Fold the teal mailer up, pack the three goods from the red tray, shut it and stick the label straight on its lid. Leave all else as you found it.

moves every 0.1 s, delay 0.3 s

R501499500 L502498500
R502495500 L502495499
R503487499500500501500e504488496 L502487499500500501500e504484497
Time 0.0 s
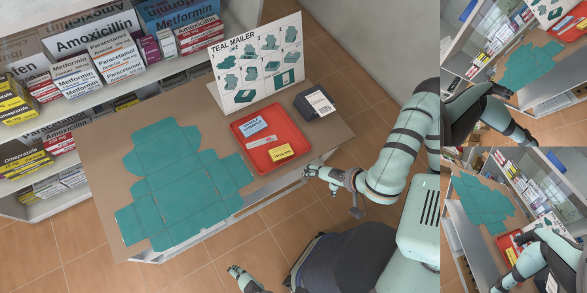C565 R579695311500600500425500567080t513490603i518589604m503590605e643642353 L523706244500600500575500433081t513510603i518411604m503410605e543691160

R504479498501500501500e507476493 L503479499501500501500e508469494
R504473497501500501500e508470491 L504473498e509461493
R503472498e508472492 L504471498e508459496
R501475501e508475493 L502474500e507462497
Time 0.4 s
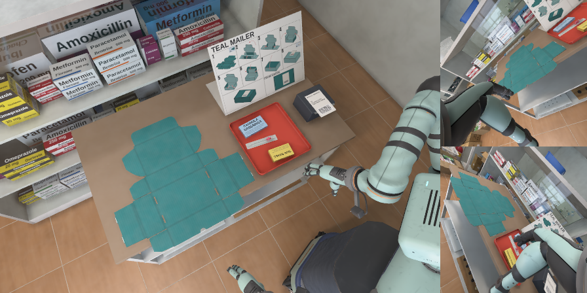C565 R579691311500600500425500567080t513490603i518589604m503590605e645640353 L523702244500600500575500433081t513510603i518411604m503410605e544689160

R500479502e506478495 L500479501e506467497
R500482502e504479495 L500480501e506468497
R501480501e505478495 L501479500e506465497
R502479500e505478494 L502479499e507463497
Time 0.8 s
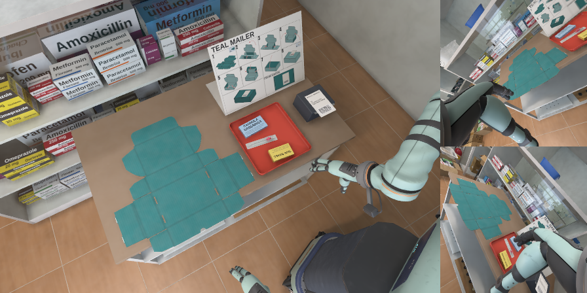C565 R580680310499600501425499567080t513490603i518589604m503590605e649626348 L524691244500600501575501433081t513510603i518411604m503410605e548672157

R501481500e504479495 L501480500e506464498
R500483501e503480495 L500482501e506464499
R499486502499500500500e502482496 L500485501e506463500
R500493502499500499500e500487498 L500493501499500500500e505470500
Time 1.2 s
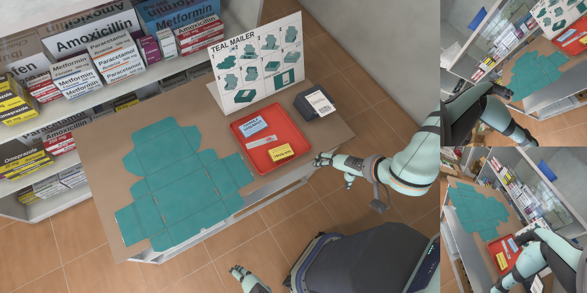C565 R580671310499600501425499567080t513490603i518589604m503590605e652616345 L524682244500600501575501433081t513510603i518411604m503410605e551657156

hold
R501500501
hold
L501497500
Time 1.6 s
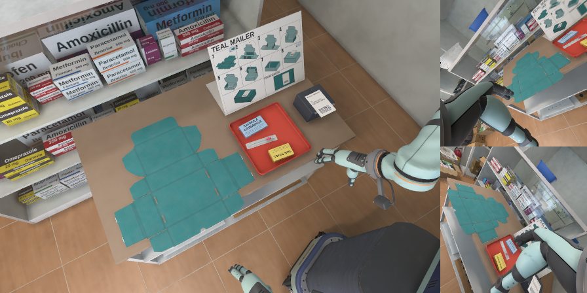C565 R579667311500600500425500567080t513490603i518589604m503590605e653607343 L523678244500600500575500433081t513510603i518411604m503410605e553642155

hold
B500501499
B502506498
B505513495
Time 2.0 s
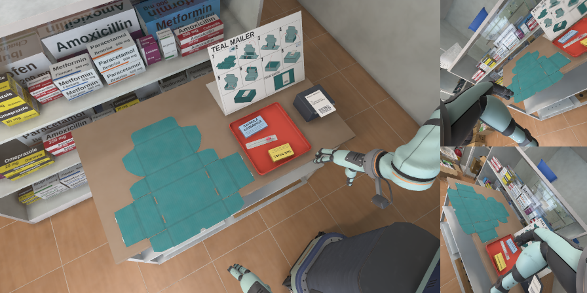C565 R579667311501600500425501567080t513490603i518589604m503590605e652608343 L523678244500600500575500433081t513510603i518411604m503410605e553642155

R498499499 B508521491
B511528488
B514534486
B516540484
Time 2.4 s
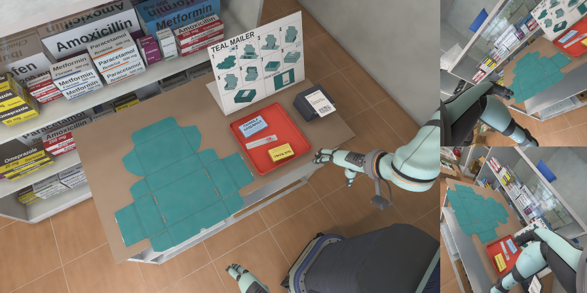C565 R578667310500600500426500567080t513490603i518589604m503590605e651608342 L522677244499600500574500433081t513510603i518411604m503410605e550642155

L501498499 B518546482
B520551479
B521555477
B523558476
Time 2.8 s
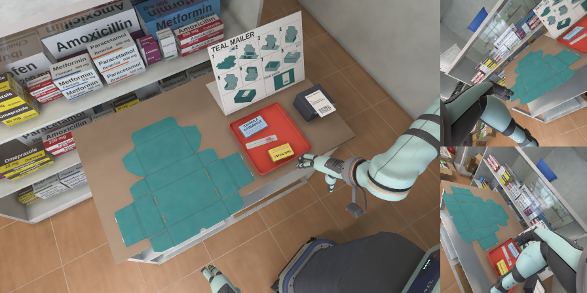C565 R564667306500600500429500571080t513490603i518589604m503590605e641608336 L505678243500600500571500429081t513510603i518411604m503410605e532642153

B525561475
B525563474
B525564474
B526564474
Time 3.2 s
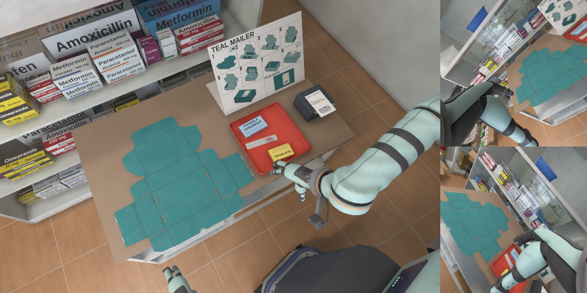C565 R546667301500600500435500576080t513490603i518589604m503590605e625608325 L482678242500600500565500424081t513510603i518411604m503410605e503642151

B526564474
B525563474
B524560475
L502498500500500500500 B523557477
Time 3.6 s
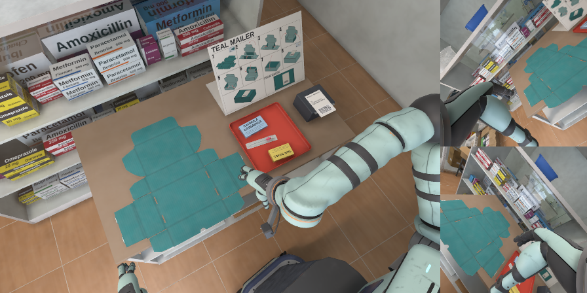C565 R526667298500600500440500580080t513490603i518589604m503590605e605608315 L458678244500600500560500420081t513510603i518411604m503410605e470642151

B521553479
L503497499 B519548480
B517543482
B515537484
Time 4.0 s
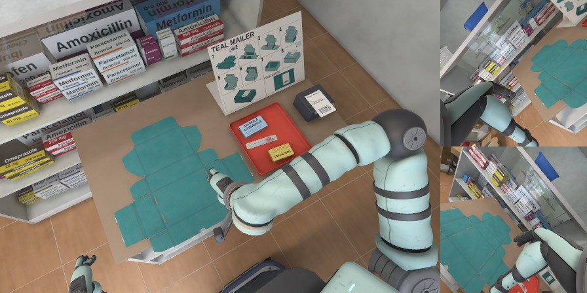C565 R503667295501600500447500585080t513490603i518589604m503590605e585608307 L430678248500600500553500415081t513510603i518411604m503410605e437641154

B512531487
B509524490
B507517493
B504510496
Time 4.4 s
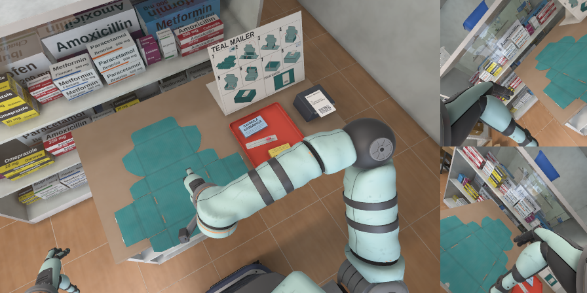C565 R488667295501600500452500588080t513490603i518589604m503590605e571608302 L413678251500600500548500412081t513510603i518411604m503410605e414641157

hold
hold
hold
L499498499
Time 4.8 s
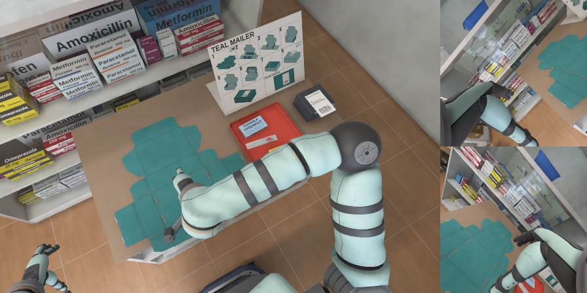C565 R483667295501600500454500589080t513490603i518589604m503590605e564607300 L408678253500600500546500411081t513510603i518411604m503410605e405641159

L491498500502500500500
L482498502506499500500
L473498504509498501500e495528496
L466500505510498501500e494539498
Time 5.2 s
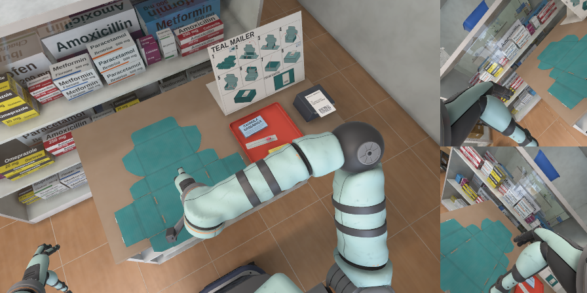C565 R484667295500600500454500589080t513490603i518589604m503590605e564608300 L408677253500600500546500411081t513510603i518411604m503410605e405642159

Re499502501 L460506507511498501500e494549503
L457517511511498501500e496560510
L459528517510499501500e499565519
L467541525508501501500e504569531
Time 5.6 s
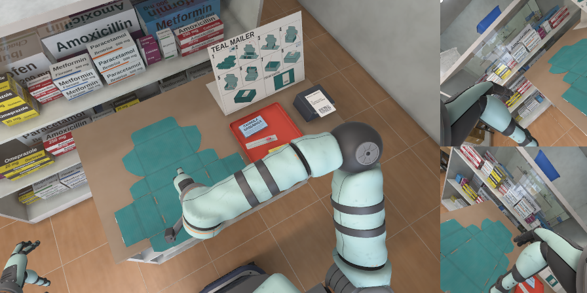C565 R484667295500600500454500589080t513490603i518589604m503590605e564608300 L396678255500599512548510413081t513510603i518411604m503410605e403654157

L480550536506503501500e510569543
L497555549503506501500e516564553
L516558559501509502500e523557561
L534553566500512503500e529547564
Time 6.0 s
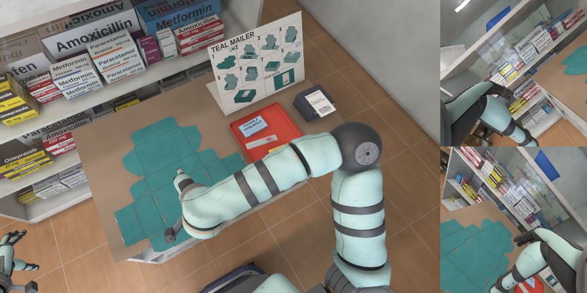C565 R484667295500600500454500589080t513490603i518589604m503590605e564608300 L377693265500596527548524416081t513510603i518411604m503410605e402682165

L548545568499514504500e533535565
L557535565498515506500e534525561
L560524559498516506500e533516554
L556515548499514506500e530509545
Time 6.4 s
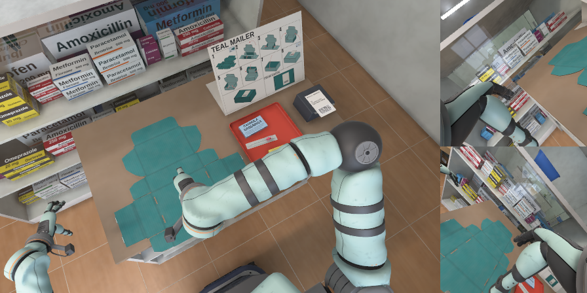C565 R484667295500600500454500589080t513490603i518589604m503590605e564608300 L386718292503596527534525409081t513510603i518411604m503410605e412706190

L547508536500511506500e525505533
L533504522500508504500e517502522
L517500510500504502500e509500512
hold
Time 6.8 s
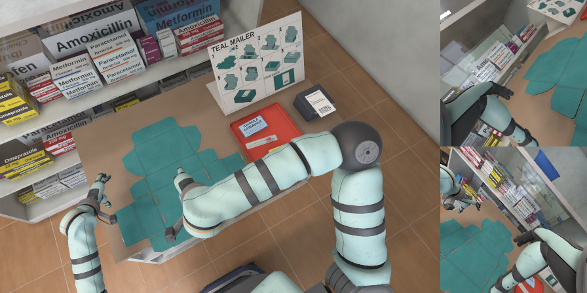C565 R484667295500600500454500589080t513490603i518589604m503590605e564607300 L410729316500597524511524404081t513510603i518411604m503410605e426714214

hold
hold
hold
hold
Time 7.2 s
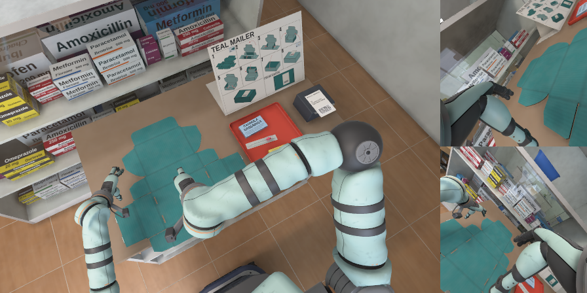C565 R484667295500600500454500589080t513490603i518589604m503590605e564607300 L416730321498597524505524403081t513510603i518411604m503410605e431715219

hold
L501497499
hold
L501497499
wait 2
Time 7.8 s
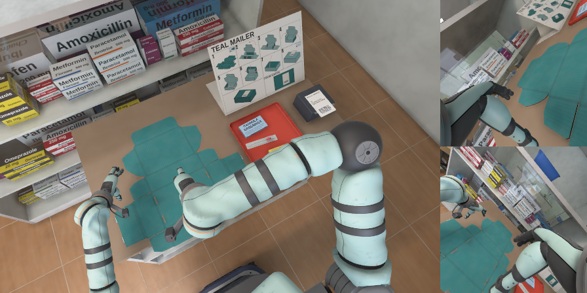C565 R484667295500600500454500589080t513490603i518589604m503590605e564607300 L416730320499597524505524403081t513510603i518411604m503410605e431715219

hold
R500500498499500500500
R499502495495501502500
R496506490489503504500e499508506
R492510485482504505500e498511508
R489511480474506507500e498518512
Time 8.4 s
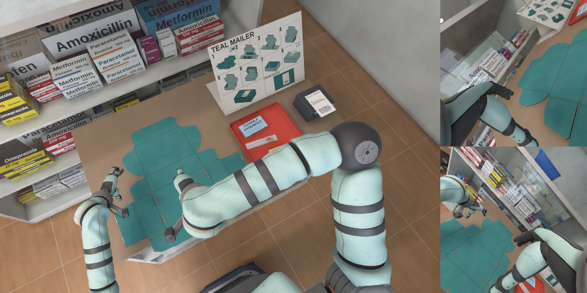C565 R483668295500600498454502589080t513490603i518589604m503590605e564608300 L416730320499597524505524403081t513510603i518411604m503410605e431715219

R485510474467509509500e499524516
R482505471461513510500e499528517
R478498470454517512500e500533518
R474488474448521512500e502538519
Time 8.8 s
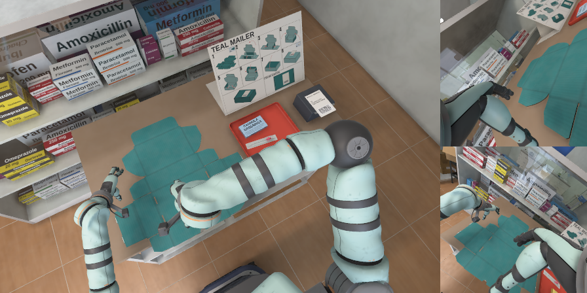C565 R479672286490594467460527588080t513490603i518589604m503590605e563612304 L416730320499597524505524403081t513510603i518411604m503410605e431715219

R470476484442526512500e503541518
R468467499436531511500e505546517
R469461521431535509500e509551516
R472461547427538507500e512553513
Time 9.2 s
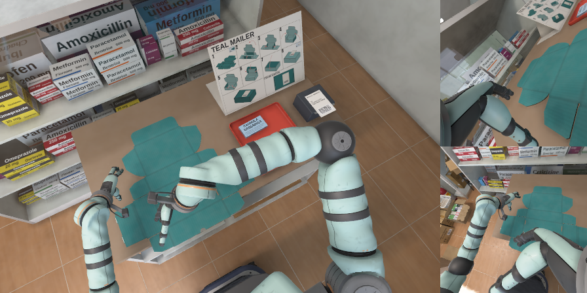C565 R466668273460546421473576559080t513490603i518589604m503590605e563626311 L416729320499597524505524403081t513510603i518411604m503410605e431715219

R480470574423540505500e514555509
R491487598421541503500e516556505
R505510614420541502500e518556501
R520536619419541502500
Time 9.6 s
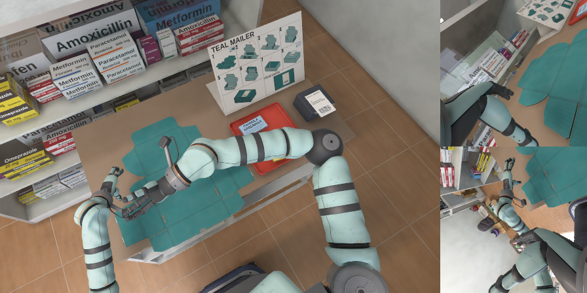C565 R452650288420463453472593474080t513490603i518589604m503590605e566645317 L416730320499597524505524403081t513510603i518411604m503410605e430715219

R534558612420540502500
R545572595423538503500
R550578572426536504500e515541490
R551578549430534505500
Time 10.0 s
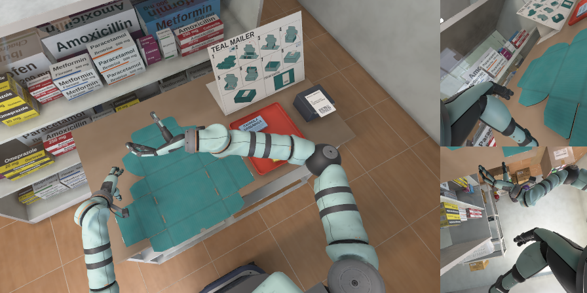C565 R456659341425470559435520427080t513490603i518589604m503590605e574668318 L416730320499597524505524403081t513510603i518411604m503410605e431715219

R548575528437531505500
R544568511444527505500e508528488
R538560498450523504500e507525488
R533550491458520502500e506519490
